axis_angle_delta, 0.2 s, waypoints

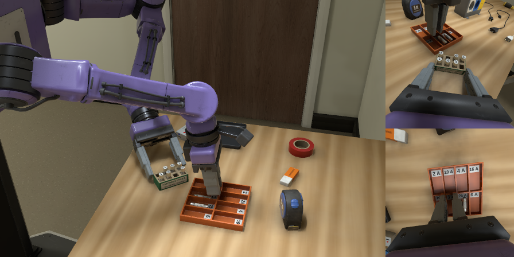R 628 22 840, 17 4 -98, 21 -98 0, 17. L 491 62 821, 63 -56 -54, -66 -75 0, 72. Camera 877 -688 1486, -32 77 -55, 93 38 -1

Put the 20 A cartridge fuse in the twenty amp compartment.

right position: -1.6 0.8 1.5; rotation: 0.14 -0.39 0.91 15.4
left position: 0.0 0.0 0.0; rotation: 0.71 0.17 0.68 0.1; gripper: 6.2
